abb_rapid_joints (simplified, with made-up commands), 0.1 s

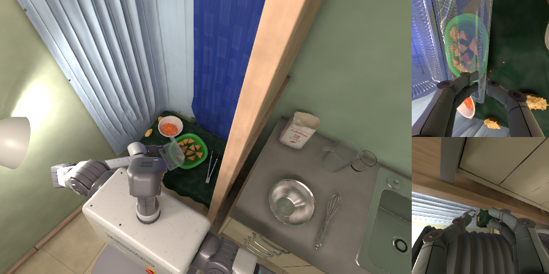R joints -25 96 -63 124 -115 -65 -57, 178 -261 372, 75 58 -31, 4 -51 -86, 30, tips 0 -24 146, 12 23 147, -12 23 147. L joints -2 47 -33 98 27 -25 9, 483 329 128, 53 -28 -80, -71 37 -59, 0, tips 0 8 144, 12 -7 146, -12 -7 146. Torso joints 196. Camera 3 -191 1605, 43 20 -88, 50 -87 5
T_ROB_R: MoveAbsJ [-24.7,95.6,-63.4,123.9,-115.5,-64.5,-57.1], v10, fine, tool0;
T_ROB_R: g_MoveTo 29.7;
T_ROB_R: Set_thumb [0.0,-24.0,145.6];
T_ROB_R: Set_index [11.5,22.8,146.6];
T_ROB_R: Set_middle [-11.5,22.8,146.6];
T_ROB_L: MoveAbsJ [-1.7,47.2,-33.1,98.1,27.0,-25.5,9.4], v10, fine, tool0;
T_ROB_L: g_MoveTo 0.0;
T_ROB_L: Set_thumb [0.0,7.9,144.3];
T_ROB_L: Set_index [11.5,-6.8,146.1];
T_ROB_L: Set_middle [-11.5,-6.8,146.3];
Set_torso [195.8];

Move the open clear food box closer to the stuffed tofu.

T_ROB_R: g_MoveTo 30.2;
T_ROB_R: Set_thumb [0.0,-24.1,146.2];
T_ROB_R: Set_index [11.5,23.3,146.9];
T_ROB_R: Set_middle [-11.5,23.3,146.9];
T_ROB_L: MoveAbsJ [0.8,52.4,-40.7,95.2,35.2,-17.8,1.4], v400, fine, tool0;
T_ROB_L: Set_thumb [0.0,0.2,140.7];
T_ROB_L: Set_index [11.5,-0.2,143.2];
T_ROB_L: Set_middle [-11.5,1.0,143.1];
